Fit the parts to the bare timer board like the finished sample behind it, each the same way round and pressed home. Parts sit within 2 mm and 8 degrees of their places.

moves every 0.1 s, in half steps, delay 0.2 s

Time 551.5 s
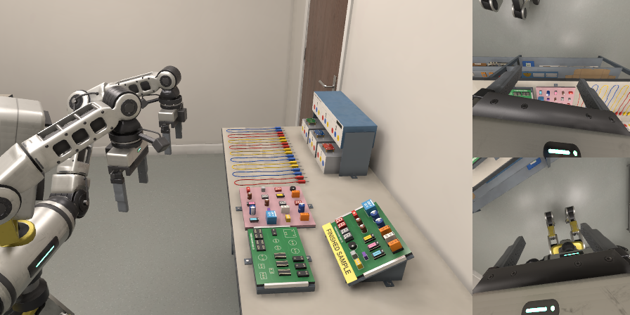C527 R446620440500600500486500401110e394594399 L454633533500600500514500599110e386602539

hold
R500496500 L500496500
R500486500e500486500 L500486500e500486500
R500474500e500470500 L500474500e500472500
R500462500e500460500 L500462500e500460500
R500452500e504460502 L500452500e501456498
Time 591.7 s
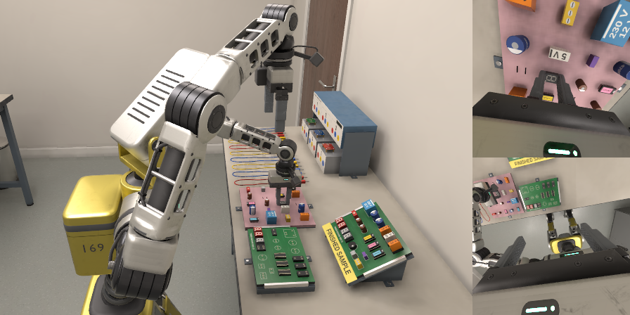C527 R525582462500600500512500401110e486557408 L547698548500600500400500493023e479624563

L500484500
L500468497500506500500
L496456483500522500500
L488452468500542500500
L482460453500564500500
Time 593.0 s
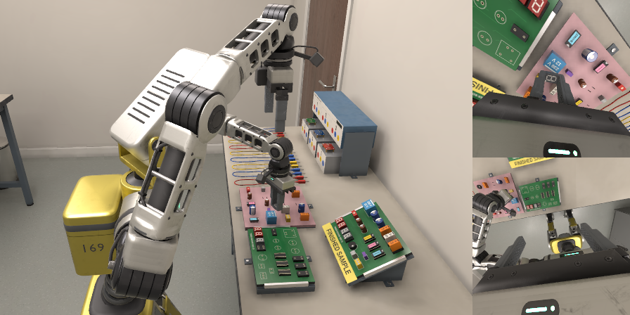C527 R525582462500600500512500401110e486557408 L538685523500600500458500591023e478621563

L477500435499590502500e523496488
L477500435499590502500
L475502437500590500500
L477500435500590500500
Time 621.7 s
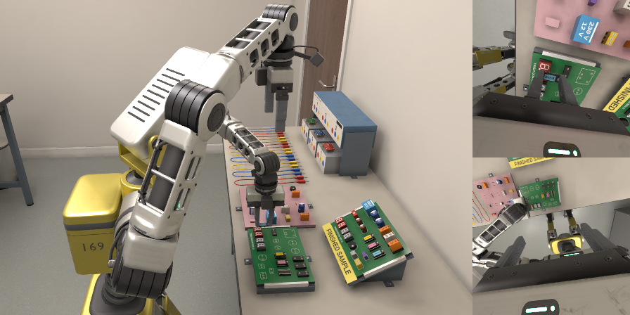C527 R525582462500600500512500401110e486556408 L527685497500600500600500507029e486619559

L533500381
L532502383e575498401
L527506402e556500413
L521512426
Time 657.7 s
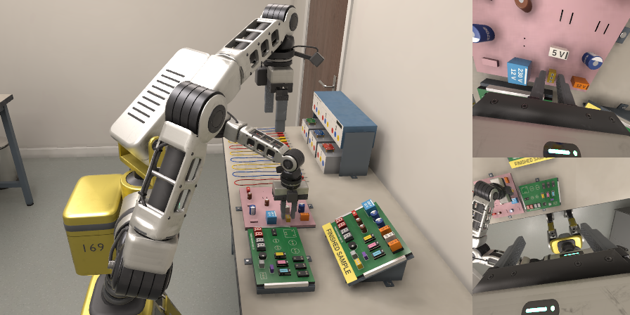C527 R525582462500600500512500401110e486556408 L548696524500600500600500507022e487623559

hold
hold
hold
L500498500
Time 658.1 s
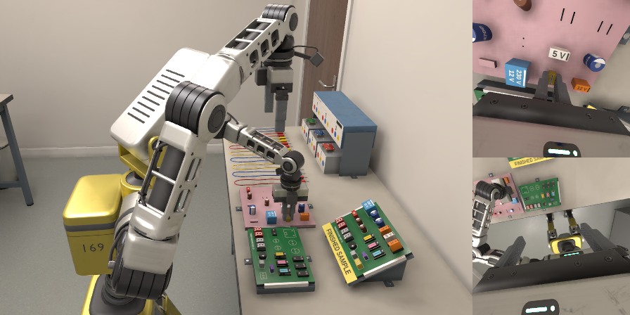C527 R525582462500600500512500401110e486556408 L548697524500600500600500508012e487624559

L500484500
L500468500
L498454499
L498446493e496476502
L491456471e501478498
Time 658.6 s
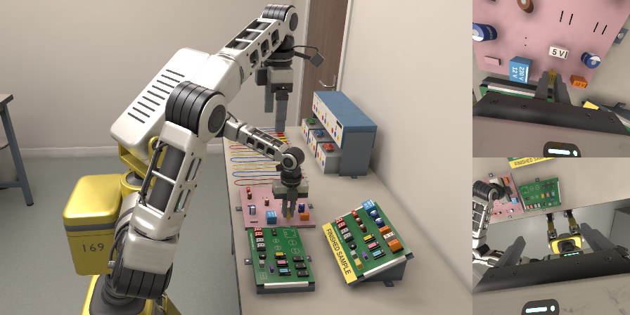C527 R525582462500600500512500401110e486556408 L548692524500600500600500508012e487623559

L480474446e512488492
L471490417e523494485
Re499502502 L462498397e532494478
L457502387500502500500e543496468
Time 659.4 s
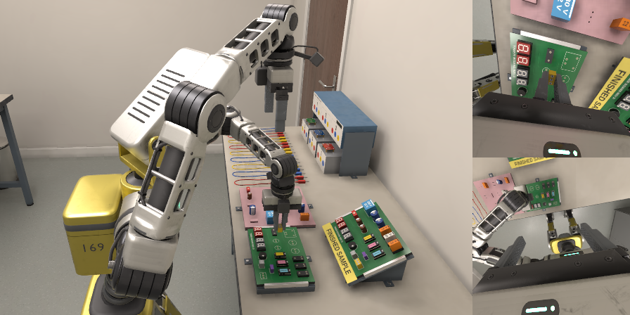C527 R525582462500600500512500401110e486556408 L536684492500600500600500507012e496618552

L457500387
L461500395
L466502408e545498426
L478512436e530498444
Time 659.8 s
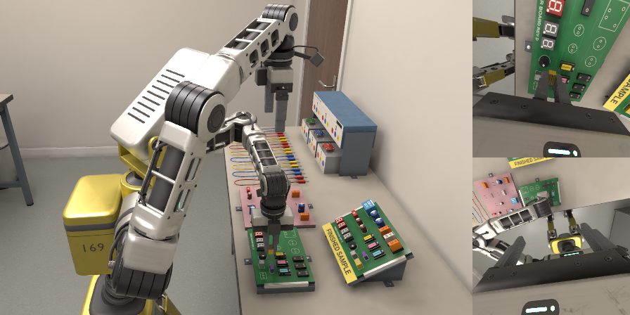C527 R525582462500600500512500401110e486556408 L527684467500600501600500507012e509618538

L487520466e516508469
L495524488
L500522497
L500520500
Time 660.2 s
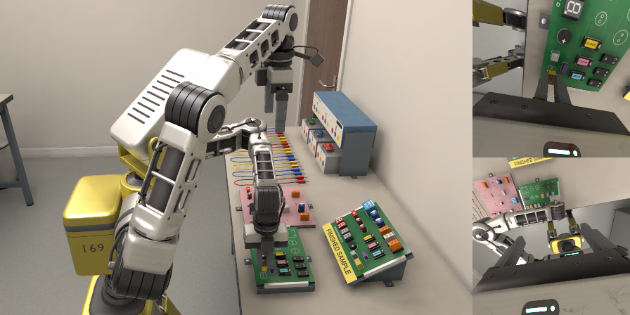C527 R525582462500600500512500401110e486557408 L523687455500600500600500507012e516618526

L502510501
L500504500
L500502500
hold
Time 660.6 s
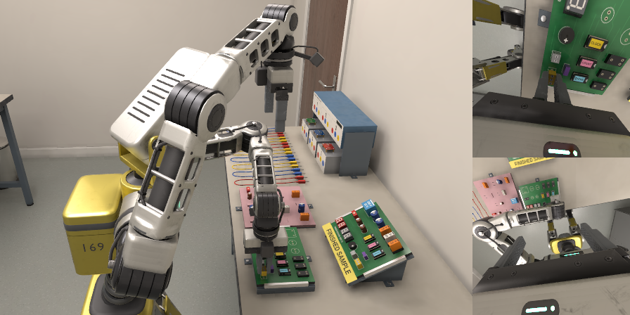C527 R525582462500600500512500401110e486556408 L523690455500600500600500507012e516621525

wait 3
L499502502
L499504502
hold
L500502500
L500504500
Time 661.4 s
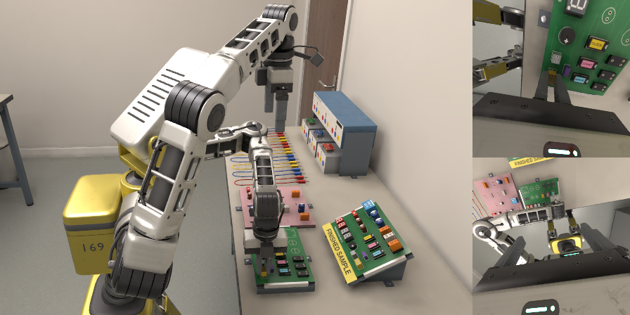C527 R525582462500600500512500401110e486556408 L523691455500600500600500507012e516621525

hold
L500504500
L500512500
L500520500
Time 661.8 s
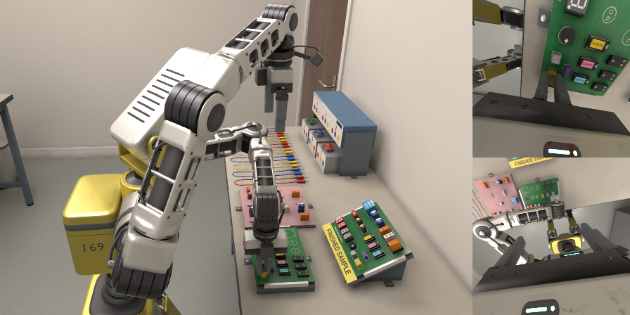C527 R525582462500600500512500401110e486556408 L523692455500600500600500507012e517621525

L500524500
L500524500
L500528500
L500530500
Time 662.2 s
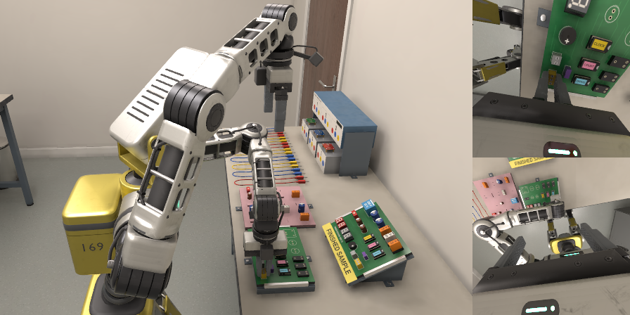C527 R524582462500600500512500401110e486556408 L523693455500600500600500507012e517622525

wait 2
L500520500
L499510502
L500504500
L500500500
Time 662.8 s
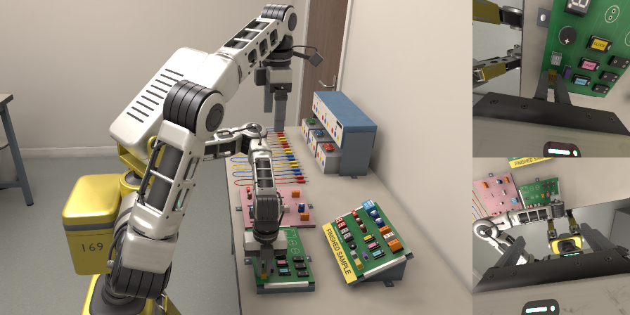C527 R524582462500600500512500401110e486556408 L523693455500600500600500507012e517622525

L500498500
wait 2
L500498500500500500510
L500498500500500500507
hold
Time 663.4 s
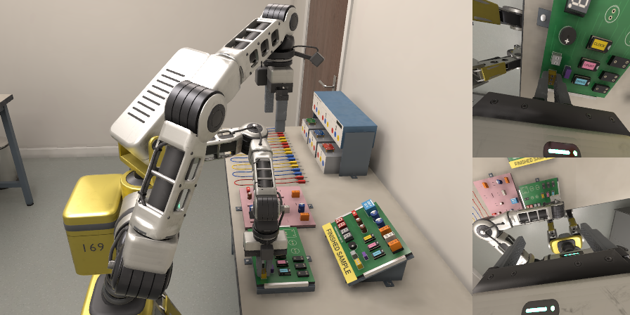C527 R525582461500600500512500401110e486556408 L523693455500600500600500507012e517622525

hold
L502492501
L500478503
L498470514
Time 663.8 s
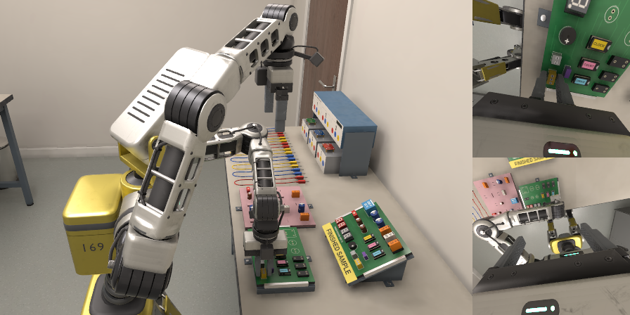C527 R525582462500600500512500401110e486556408 L523693455500600500600500507019e517622525

L497474537
L495484567e465484562
Re502502501 L495494595e446488585
L493500613e427494598
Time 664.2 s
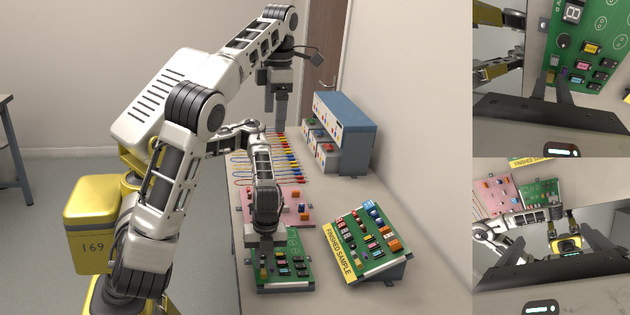C527 R525582461500600500512500401110e486556408 L523687459500600500600500507019e514619530

L492502620
L492500623
L492500623
L492500623
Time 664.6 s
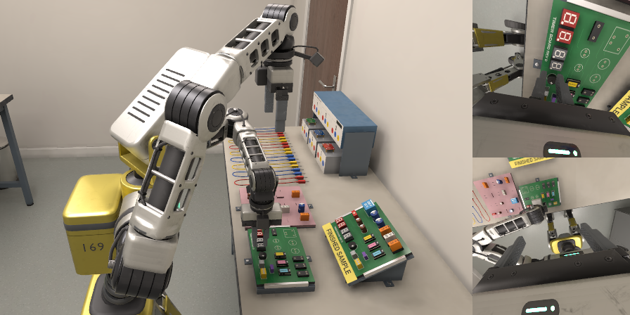C527 R525582462500600500512500401110e486556408 L521687482500600499600500507019e499618549

L492502620
L492500620
L492500623
L492500623
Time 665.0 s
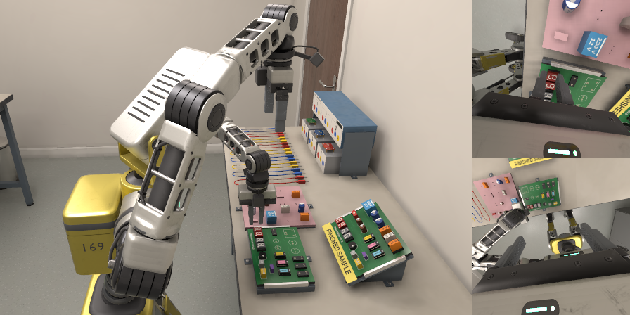C527 R525582462500600500512500401110e486556408 L520687508500600499600500507019e476620564

L492500623
L494500621
L492500620
L493500618
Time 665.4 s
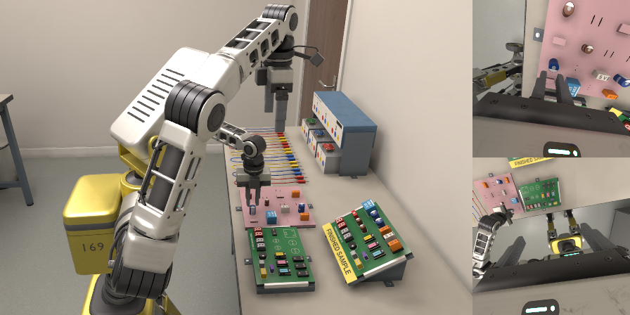C527 R525582462500600500512500401110e486556408 L518687534500600499600500508019e456622569

L493500615503500500500
L495506598
L495514570
L497520540
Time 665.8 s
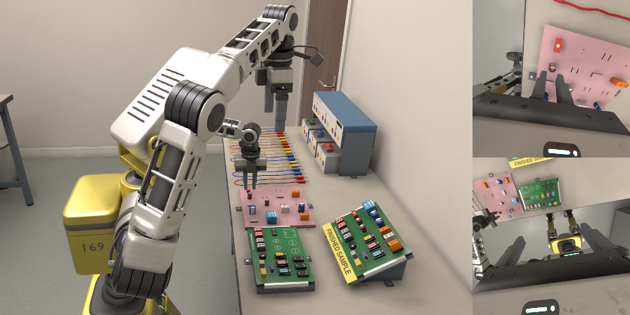C527 R525582462500600500512500401110e486556408 L516687560500600499600500508019e445623570

L500522516
L500520503
L500514500
hold
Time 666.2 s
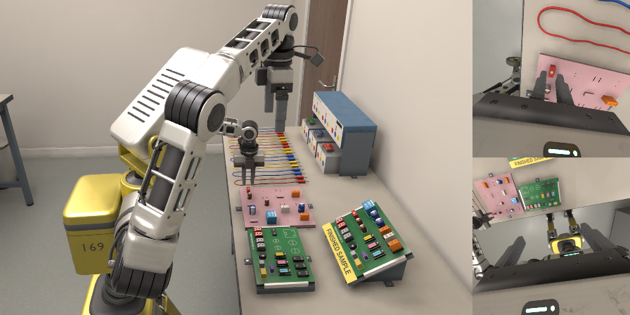C527 R525582462500600500512500401110e486556408 L516690570500600500600500508019e444623570

L501502498
hold
hold
hold
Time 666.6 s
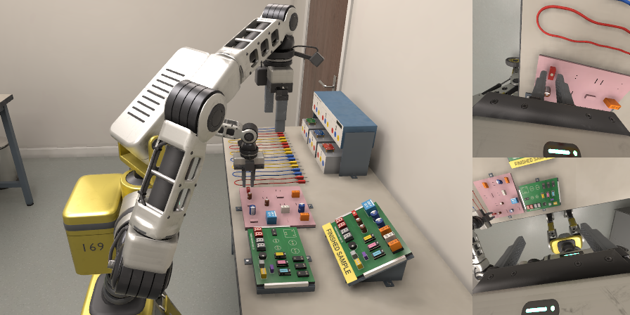C527 R525582462500600500512500401110e486556408 L516692570500600500600500508019e445623570

L500512500
L500522500
L499524502
L499520502
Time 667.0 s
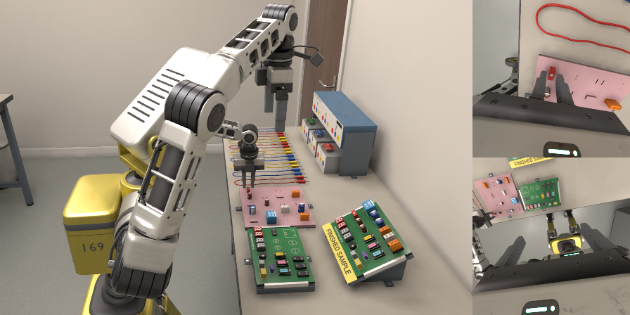C527 R525582462500600500512500401110e486556408 L516694570500600500600500507019e445623570

L500512500
L503504500500500500480
hold
L500500500
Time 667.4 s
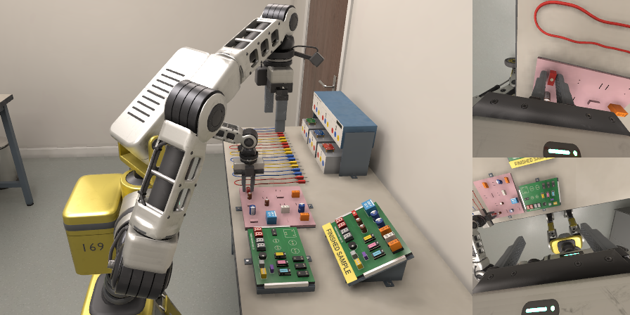C527 R525582462500600500512500401110e486556408 L516697570500600500600500508018e446624570

hold
L498498499
L498484499
L501466496
L505452478
L512446455
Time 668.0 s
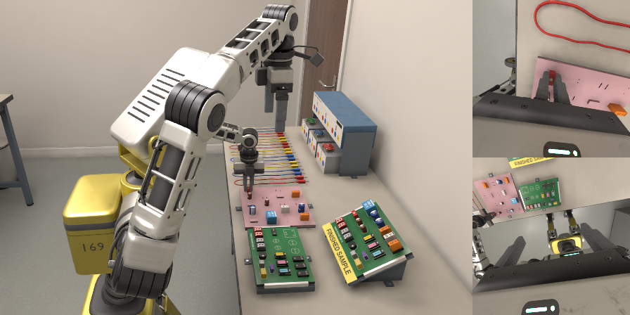C527 R525582462500600500512500401110e486556408 L516696570500600500600500508010e446624570

L522458422
L530474394
L533490381
L535498377
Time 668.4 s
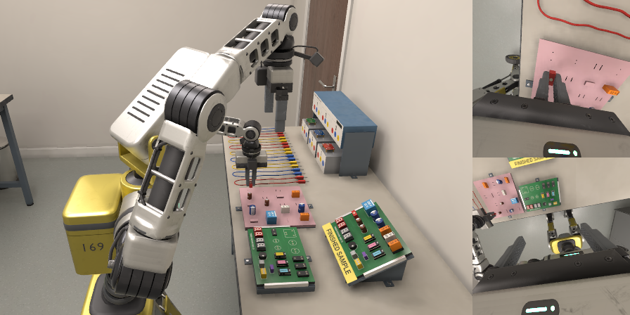C527 R525582462500600500512500401110e486556408 L518686560500600500600500508010e447623570

L536500375e586494489
L534500374e592490482
Re502504501 L533500375e597492473
L532502380e599500464
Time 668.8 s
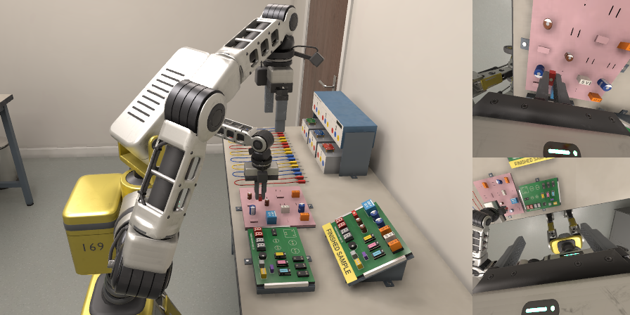C527 R525582462500600500512500401110e486555408 L526685534500600501600500507010e463622568

L529506396e586500461
L522512419
L513518451
L507520477
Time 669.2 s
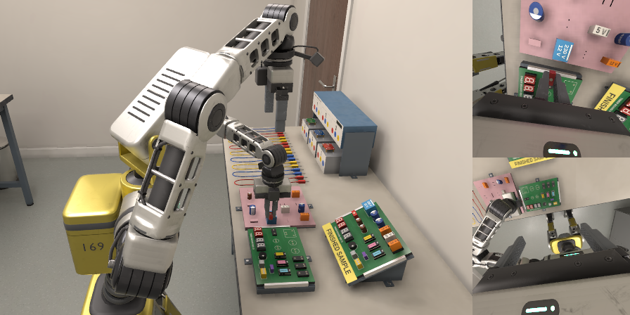C527 R525582462500600500512500401110e486556408 L532685509500600501600500507010e484621561

L504516493
L501510498
L499506502
hold
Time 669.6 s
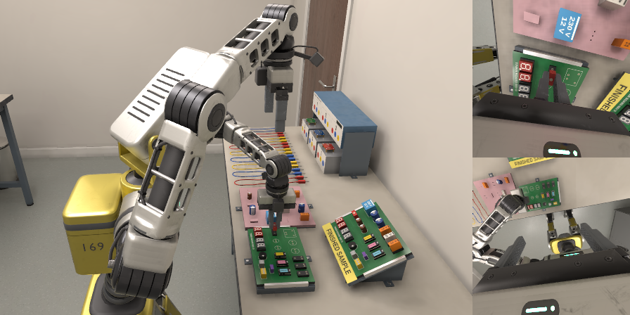C527 R525582462500600500512500401110e486556408 L534689502500600500600500508010e490623557

hold
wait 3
L502502501
hold
L500504500
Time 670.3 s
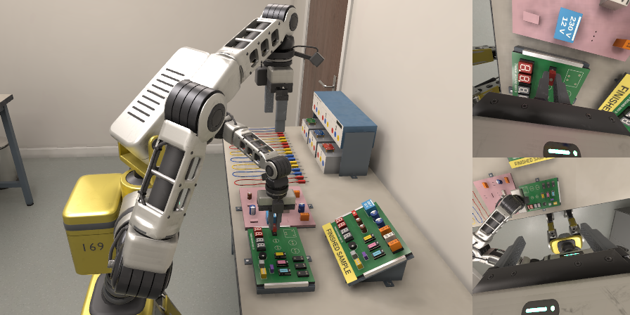C527 R525582462500600500512500401110e486556408 L534690502500600500600500508010e490623557

hold
L500502500
L500502500
L500506500
L500512500
L500520500
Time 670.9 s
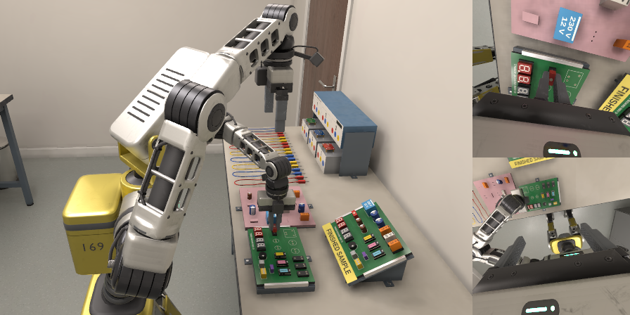C527 R525582462500600500512500401110e486556408 L534690502500600500600500508010e490624557

L500526500
L499530502
L499532502
L499534502
